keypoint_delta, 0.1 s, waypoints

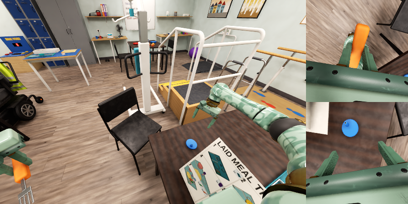R 307 509 417, -26 94 -22, -63 1 78, 95. L -413 355 114, 0 100 1, 64 0 77, 25. Base. Head -18 40. Camera 677, 0 64 77, 100 0 0

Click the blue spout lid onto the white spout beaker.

R491533481500499501501499502 L500500499493500493506500508
